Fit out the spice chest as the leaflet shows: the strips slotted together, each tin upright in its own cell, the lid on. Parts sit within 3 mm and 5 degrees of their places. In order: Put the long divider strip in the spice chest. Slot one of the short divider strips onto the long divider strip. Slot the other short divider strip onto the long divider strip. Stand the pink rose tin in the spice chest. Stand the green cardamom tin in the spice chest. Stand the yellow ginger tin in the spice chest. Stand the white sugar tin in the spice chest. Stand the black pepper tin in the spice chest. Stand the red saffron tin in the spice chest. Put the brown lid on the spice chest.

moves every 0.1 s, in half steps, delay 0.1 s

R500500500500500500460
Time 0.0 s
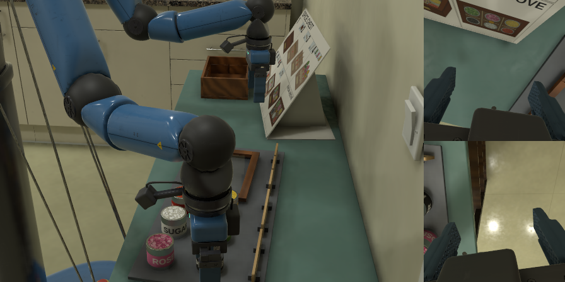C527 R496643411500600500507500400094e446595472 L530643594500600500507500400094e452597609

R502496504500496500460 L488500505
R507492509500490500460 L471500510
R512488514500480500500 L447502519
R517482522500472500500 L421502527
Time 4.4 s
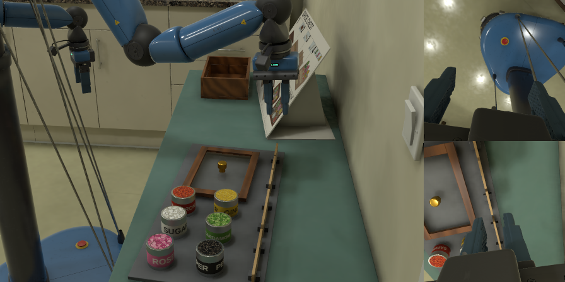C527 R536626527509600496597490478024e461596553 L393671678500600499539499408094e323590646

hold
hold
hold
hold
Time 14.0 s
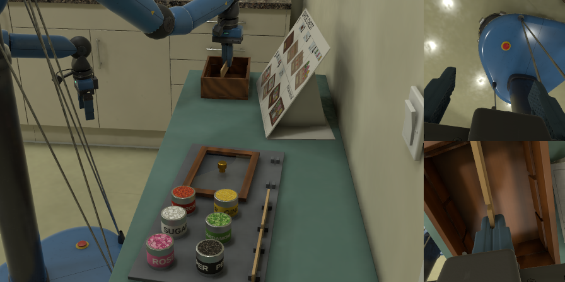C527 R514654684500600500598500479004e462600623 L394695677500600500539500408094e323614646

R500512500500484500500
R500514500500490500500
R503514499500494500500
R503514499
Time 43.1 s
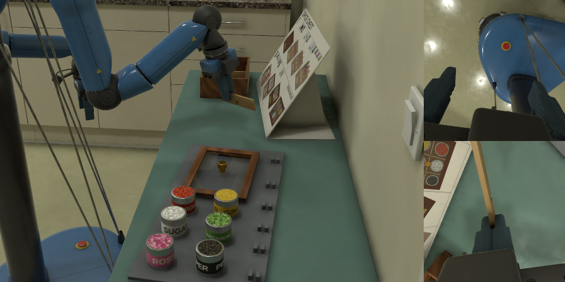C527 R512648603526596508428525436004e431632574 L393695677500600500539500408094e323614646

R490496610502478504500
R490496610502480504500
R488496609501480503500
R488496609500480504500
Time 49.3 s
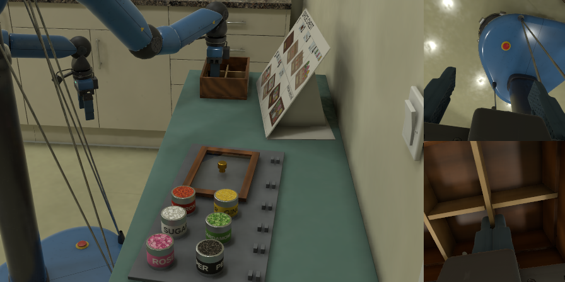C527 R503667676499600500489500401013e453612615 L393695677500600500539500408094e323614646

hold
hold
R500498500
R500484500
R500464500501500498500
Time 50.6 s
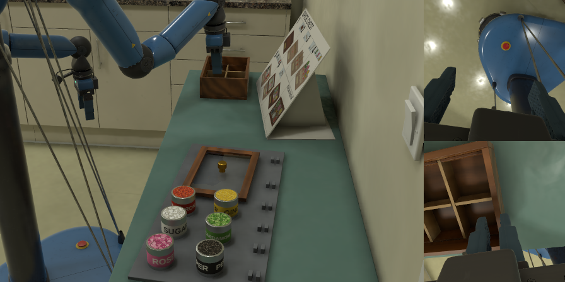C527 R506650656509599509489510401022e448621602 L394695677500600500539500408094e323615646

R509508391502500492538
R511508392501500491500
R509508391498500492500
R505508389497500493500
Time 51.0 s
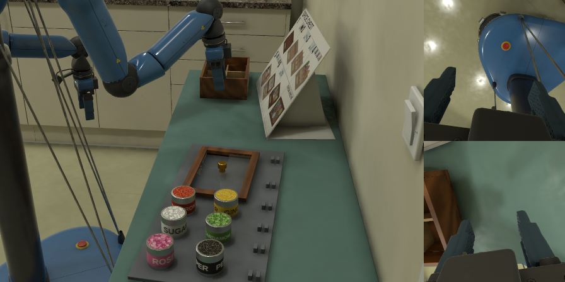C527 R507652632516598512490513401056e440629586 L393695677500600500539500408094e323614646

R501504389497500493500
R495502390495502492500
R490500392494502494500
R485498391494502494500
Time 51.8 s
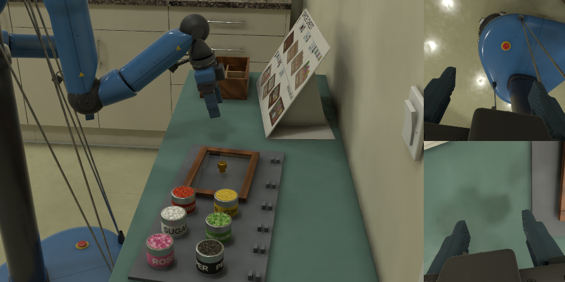C527 R502651585525597505490508401067e421633570 L393695677500600500539500408094e323614646

R479496390489502498500
R479496390489502498500
R479496390487502499500
R478496389487502499500
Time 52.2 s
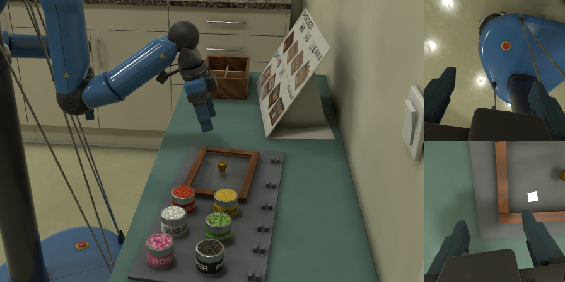C527 R498650561527596498489501401067e414633569 L393695677500600500539500408094e323614646

R477496391487502502500
R478494389487502502500
R480494388487502502500
R479496390487502502500
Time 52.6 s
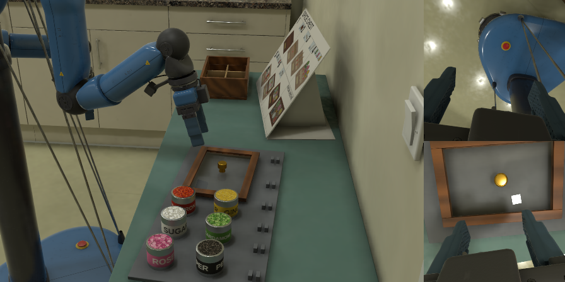C527 R492649537526596490488493401067e414633570 L393695677500600500539500408094e323614646

R478496389488502505500
R478494389490502506500
R478494389490502506500
R476494388490502506500
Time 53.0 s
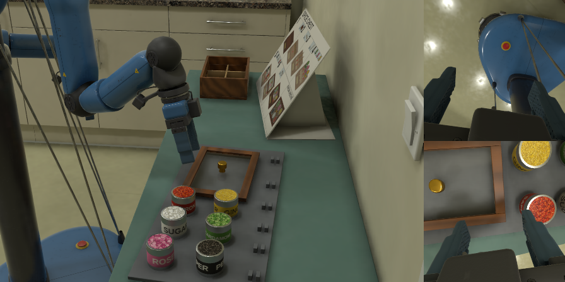C527 R487647513523596483487485402067e419633566 L393695677500600500539500408094e323614646

R477494391491502507500
R477496391493502508500
R477496391495500509500
R477494391498500508500
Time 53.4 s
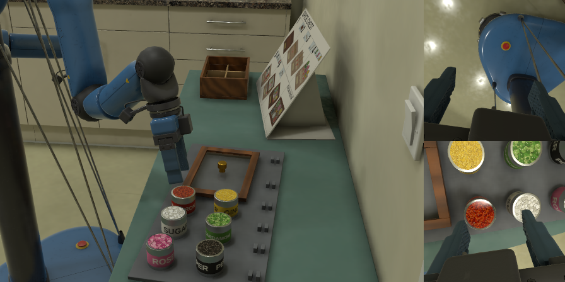C527 R481646489519596478487480403067e426632557 L393695677500600500539500408094e323614646

R476494392501502510500
R476496392504502509500
R477496398506500510500
R480498409507500509500
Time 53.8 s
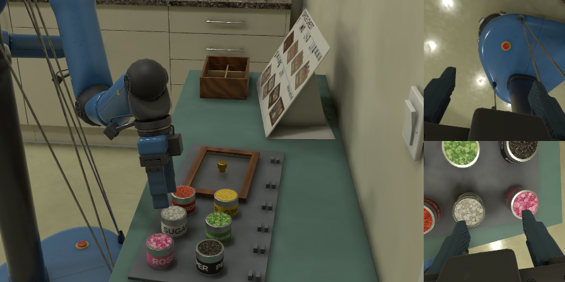C527 R476645466512597480488482402067e433627541 L394695677500600500539500408094e323614646

R484504432508500507500
R490508459508500507500
R495506481
hold
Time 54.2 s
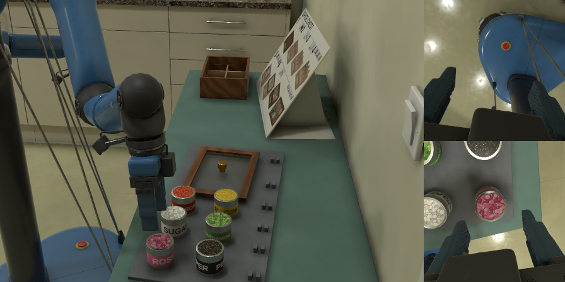C527 R472646454507599486489487401067e436621528 L393695677500600500539500408094e323614646

hold
hold
hold
R501500498
R502500497
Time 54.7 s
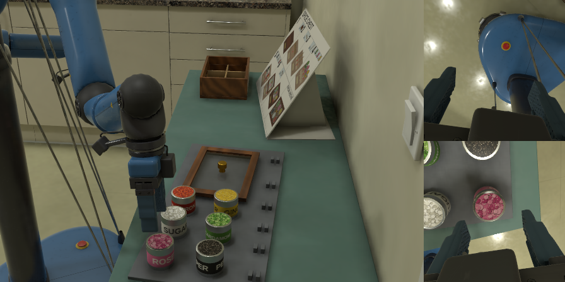C527 R472647454507599486489487402067e436621527 L393695677500600500539500408094e323614646

hold
hold
hold
R503512502507500504500
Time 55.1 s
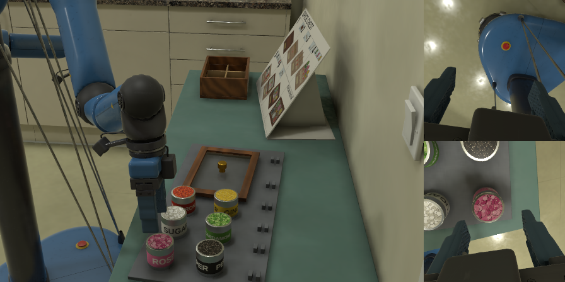C527 R473647453507599486489486402067e436621527 L393695677500600500539500408094e323614646

R505528503515500506500
R508538502518500508500
R508544502519500511500
R505540503512500507500
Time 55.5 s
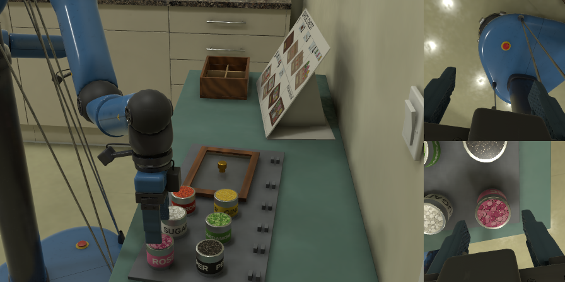C527 R474653454501600497490497401067e438619524 L393695677500600500539500408094e323614646

R502530501
R497524501
R497518501
R500510500
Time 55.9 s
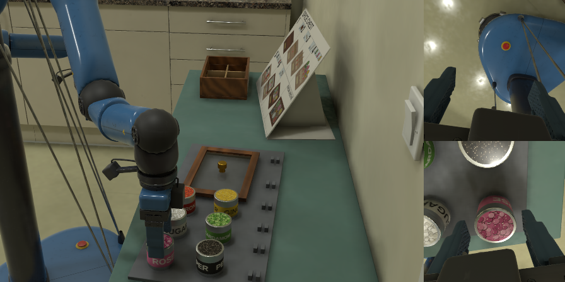C527 R474660454499600500490500401067e439618523 L393695677500600500539500408094e323614646

hold
hold
R500500500500500500460
R499500502500500500460
R499498502500500500460
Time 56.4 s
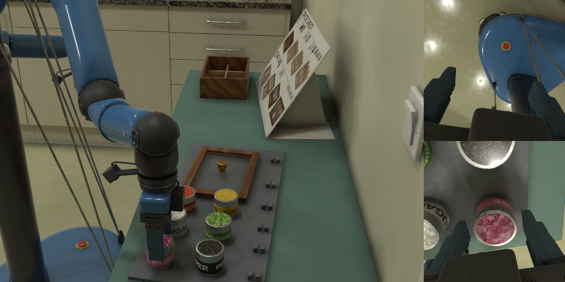C527 R475661454499600500490500401067e439618523 L394695677500600500539500408094e323614646

R500498500
hold
R500500500500500500460
R500500500500500500490
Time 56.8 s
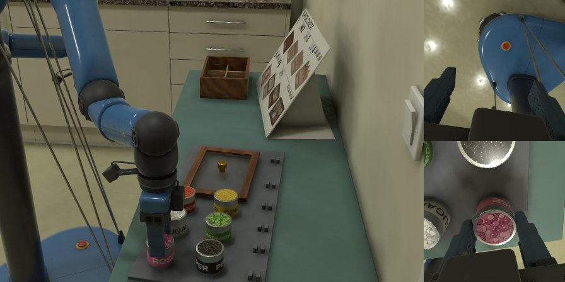C527 R474661454499600500490500401051e439618523 L393695677500600500539500408094e323614646

R500500500500500500490
R500500500500500500490
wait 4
R500478500
R500458500497500498500
R502452504490500494500
R503454507485500491500
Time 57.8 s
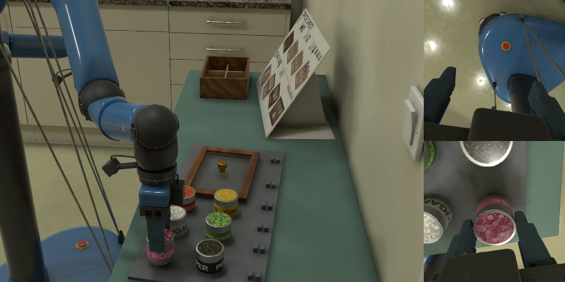C527 R475656454500600499490499401050e439618523 L394695677500600500539500408094e323614646

R505454508483500490500
R505454515483500490500
R512454542478500487500
R521456575477500484500
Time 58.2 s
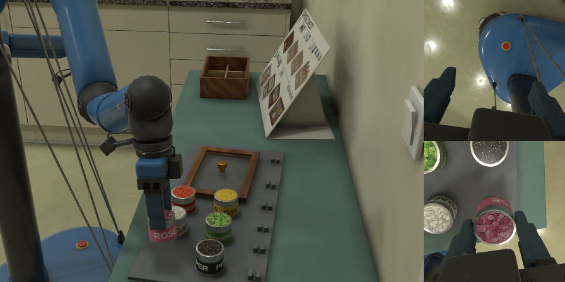C527 R476646456507599486489487401050e437621528 L393695677500600500539500408094e323614646

R524470596484498484500
R524488605492498486500
R523498609495498488500
R523500609499498490500
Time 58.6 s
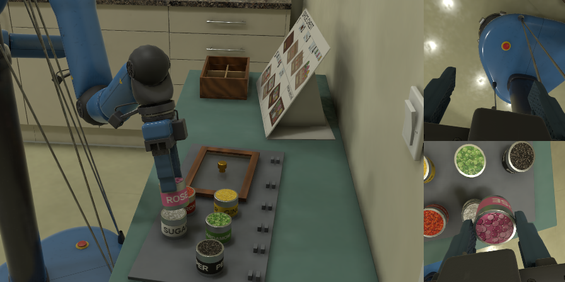C527 R480640475519595473487475404050e432629545 L393695677500600500539500408094e323614646

R523500609503498490500
R525500610506498490500
R524502612506498490500
R524502612508498491500
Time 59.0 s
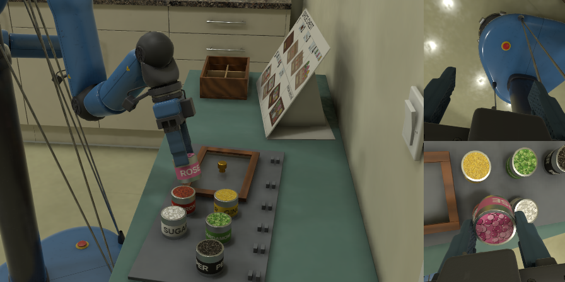C527 R486639499526593474486477404050e425633560 L393695677500600500539500408094e323614646

R524500612510498492500
R523500614511496493500
R523502614514496492500
R523502614516496493500
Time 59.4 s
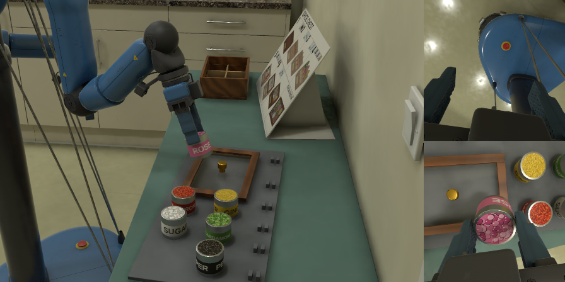C527 R491639523533592479487483402050e418633568 L393695677500600500539500408094e323614646

R523500614515496495500
R523500614516496496500
R521500613518496497500
R520500614517496499500
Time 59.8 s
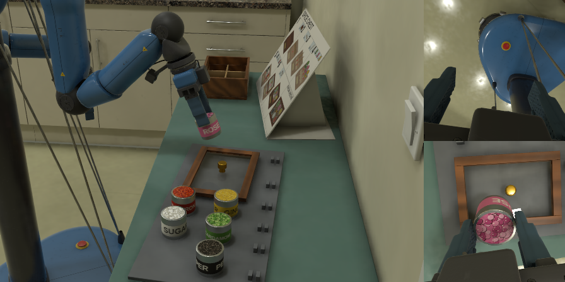C527 R497639548537592490488493401050e413633570 L393695677500600500539500408094e323614646

R522500615515496498500
R522502615516496500500
R521502613515498502500
R523500614515498502500
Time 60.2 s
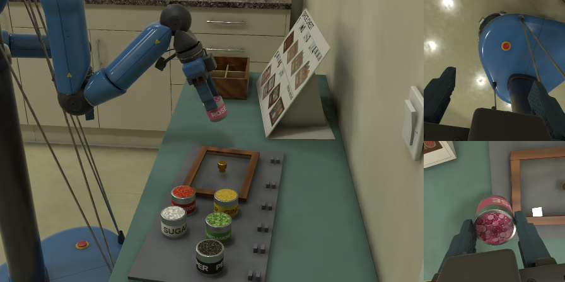C527 R501639572538592501491505401050e415633569 L393695677500600500539500408094e323614646

R522500615515496502500
R520500614514496504500
R520500614512498507500
R519500613509498508500
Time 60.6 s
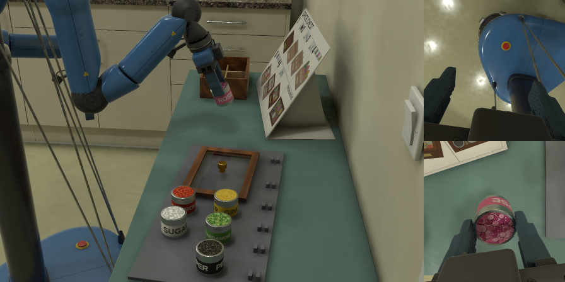C527 R506639597537592511492514401050e424633572 L393695677500600500539500408094e323614646

R519500613508498507500
R520500612507498509500
R520498612506498510500
R520498612503498511500
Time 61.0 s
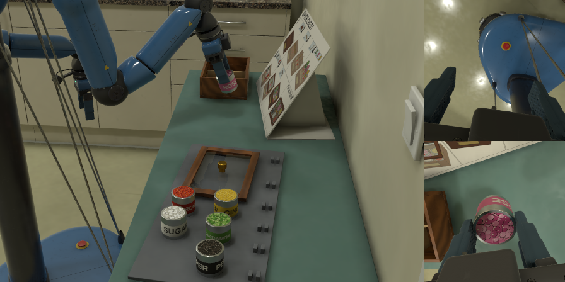C527 R510639621531594516492519402050e436631580 L393695677500600500539500408094e323614646

R520500612500498512500
R518500611496498514500
R516500610494500518500
R516500607492500518500
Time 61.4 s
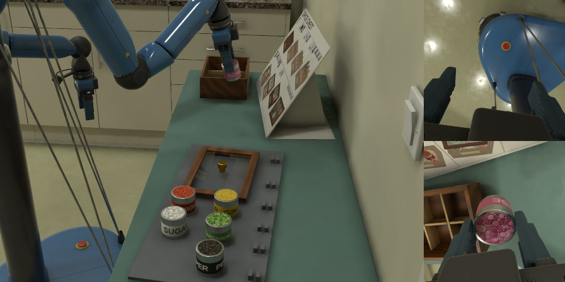C527 R515639645522596516492518402050e448624594 L393695677500600500539500408094e323614646

R514500601486498520500
R513498596482498522500
R513498592484500519500
R514502590488500512500
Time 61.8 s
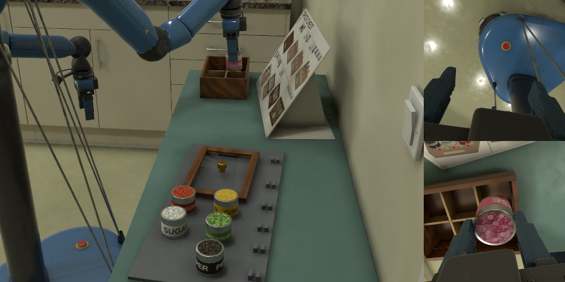C527 R518640667506600506490506401050e461609612 L393695677500600500539500408094e323614646

R511508572494500506500
R507512544
R504512521
hold
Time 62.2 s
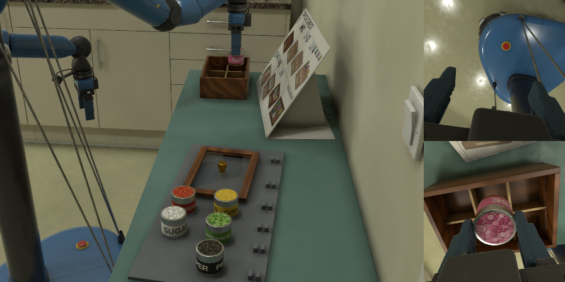C527 R521642682500600500490500401050e467594624 L394695677500600500539500408094e323614646

hold
hold
R500502500
R500512500499500502500
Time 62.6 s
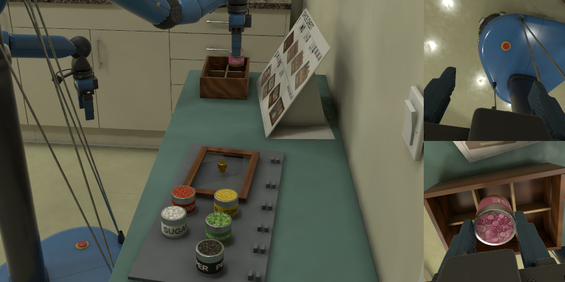C527 R521642683501600500490500401050e467593625 L393695677500600500539500408094e323614646

R501526498
R501538498
R499546497
R498546499
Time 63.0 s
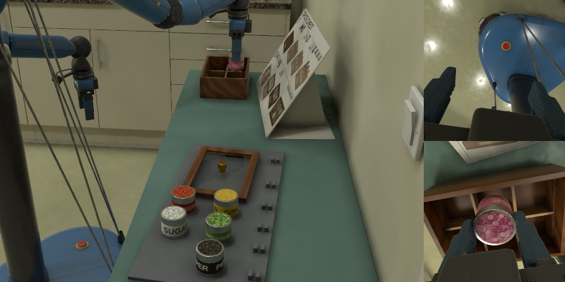C527 R521648683500600500490500401050e467593624 L393695677500600500539500408094e323614646

R500542500
R500532500
R500526500
R500520500
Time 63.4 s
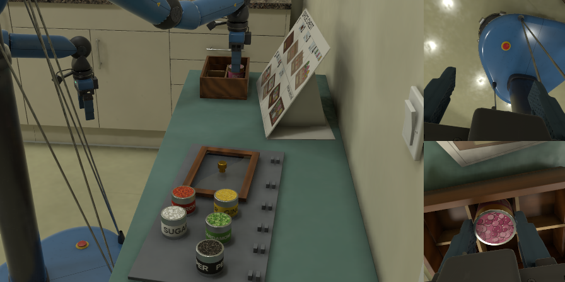C527 R521657683500600500490500401050e467593624 L394695677500600500539500408094e323614646

R500514500
hold
hold
R500502500499500502510
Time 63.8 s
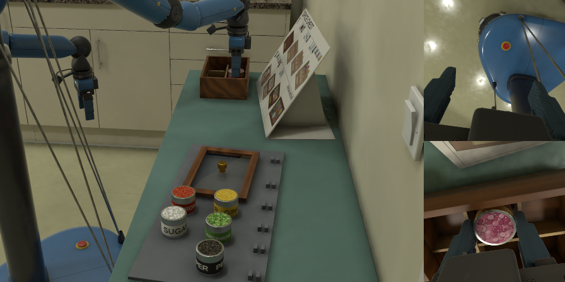C527 R521660683500600500490500401050e467593625 L393695677500600500539500408094e323614646

R500502500499500502504
hold
hold
R500500500
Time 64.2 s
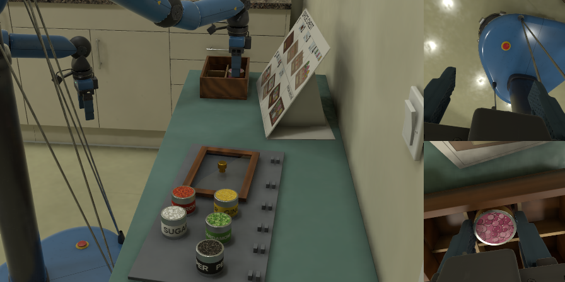C527 R521660683499600500490500401054e468592625 L393695677500600500539500408094e323614646

R500488500
R498474499
R498462499
R499456495
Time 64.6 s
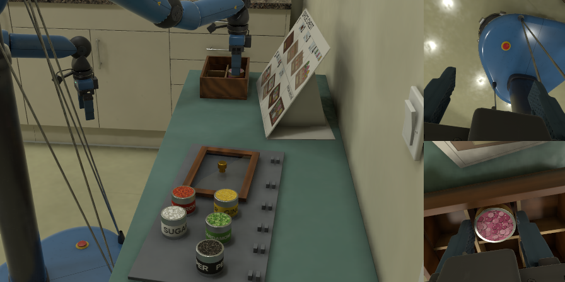C527 R521658683499600500490500401054e467593625 L394695677500600500539500408094e323614646

R499458467498498499500
R495468434498496499513
R491482409500494500500
R492492395501492498500
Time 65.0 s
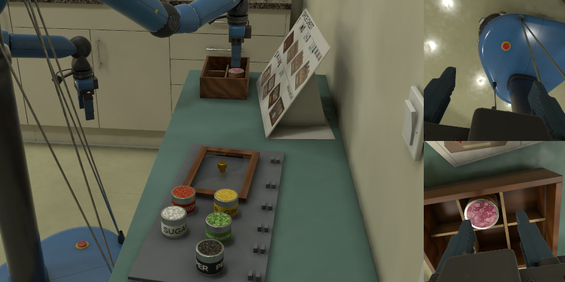C527 R521649676500600499491499400054e465600619 L393695677500600500539500408094e323615646

R494498392507492492500
R494500392511492486500
R493500394510492483500
R493498394508494482500
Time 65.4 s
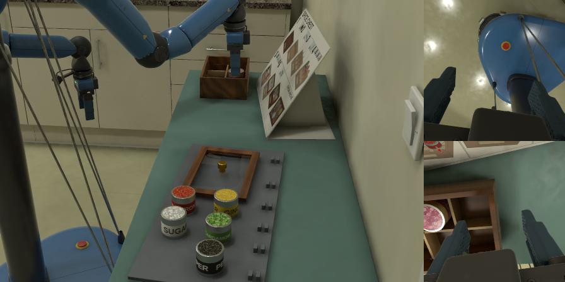C527 R519648653506600505497505400067e457617602 L394695677500600500539500408094e323615646

R494500392505494484500
R495500390501492487500
R495500390500492488500
R494500392497494489500
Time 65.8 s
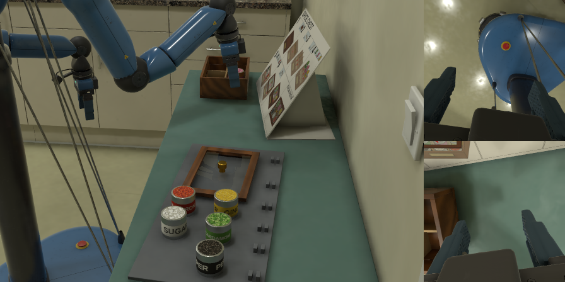C527 R517648630518598510504510401067e446627587 L393695677500600500539500408094e323614646

R494500392494494490500
R494500389493494491500
R494500389492494493500
R494500389490494494500
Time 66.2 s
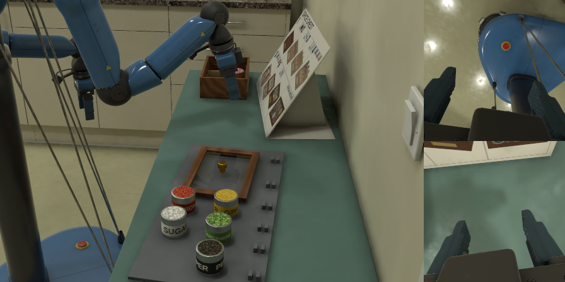C527 R515647606525596509509507401067e436631576 L393695677500600500539500408094e323614646

R494500389489494496500
R492500388489494496500
R492500388488494497500
R492500388487494499500
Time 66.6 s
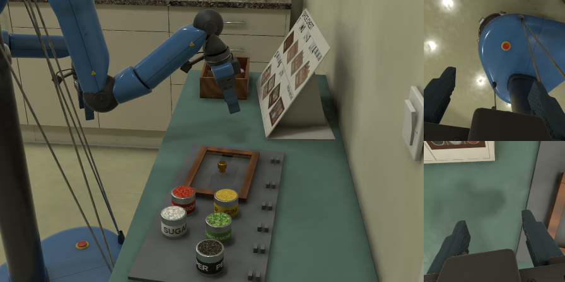C527 R513647582528596504514500401067e429632571 L393695677500600500539500408094e323614646

R492500388487494499500
R492500388487496499500
R491500385486496501500
R491498385485494502500
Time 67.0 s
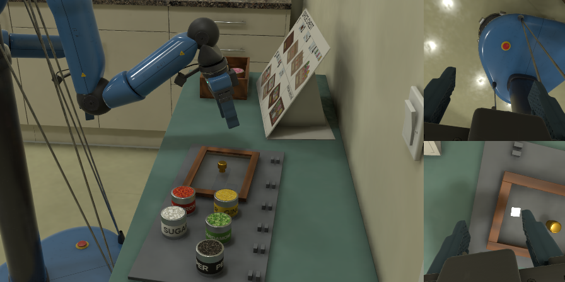C527 R511647558529596497519491402067e427633568 L393695677500600500539500408094e323614646

R492498388486494503500
R492500388488494505500
R490500387490494506500
R490500387490494506500
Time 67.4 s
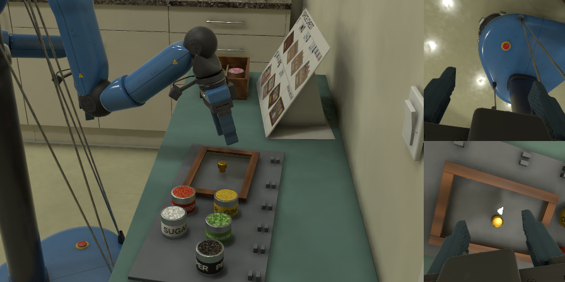C527 R509647533527596490524483404067e429632564 L393695677500600500539500408094e323614646

R490500387490494508500
R490500387492494509500
R490498387492494509500
R489498389495494509500
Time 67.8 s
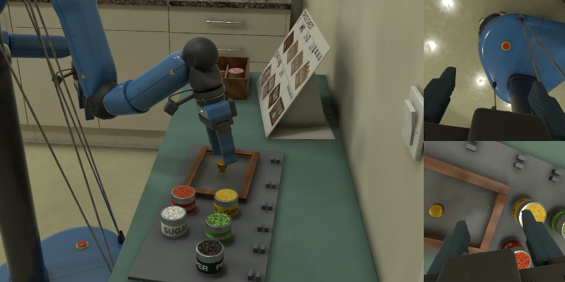C527 R506647509522596486529479407067e436630556 L393695677500600500539500408094e323614646

R488500388498494511500
R488500391500494512500
R489498398502494513500
R490498408505494512500
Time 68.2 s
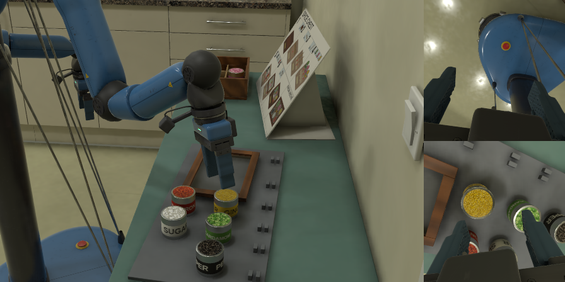C527 R503647485516598486535481408067e443626543 L393695677500600500539500408094e323614646

R492498430504496509500
R496498456503498507500
R496500479
R499498495
